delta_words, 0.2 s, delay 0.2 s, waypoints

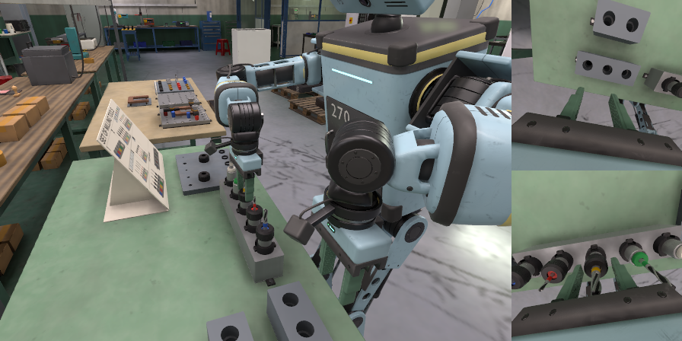R -26 437 682, 0 100 2, -37 -2 93, 51. L 122 355 309, 0 100 0, -31 0 95, 46. Base. Camera 1413, 0 48 88, 100 -1 0

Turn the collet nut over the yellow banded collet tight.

R right 0 ccw 27 L right 0 ccw 1 B500500500
